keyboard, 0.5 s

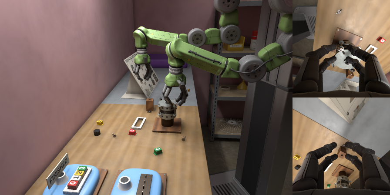R -33 388 1287, 0 100 0, 92 0 38, 20, tips 18 -18 146, 18 18 147, -18 18 146, -18 -18 146. L 119 414 964, -2 99 10, -98 0 -19, 26, tips 19 21 147, 18 -21 147, -18 -21 147, -18 21 146. Base. Camera 563, -1 37 93, 100 4 0

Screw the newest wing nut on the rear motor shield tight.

L> a5 s5 q64 x1
